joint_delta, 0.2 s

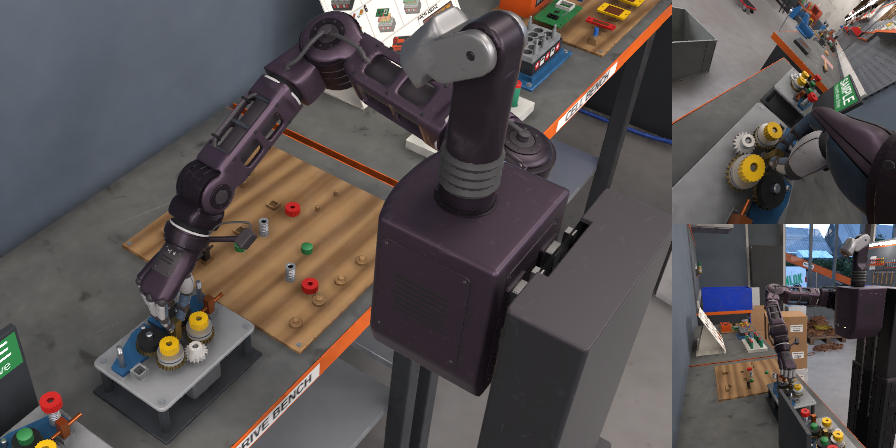R joints 98 13 -121 101 101 -23 -12, 416 112 1000, 0 0 -100, 1 100 0, 2, tips 13 27 104, 14 47 105, 6 37 53, -9 36 47, -18 35 42. Torso joints 764. Base. Camera -275 717 1990, 42 -61 -67, -81 -59 3

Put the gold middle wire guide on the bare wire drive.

R491498498493496503497498t501510497i501491497m500500500r500500500l500500500
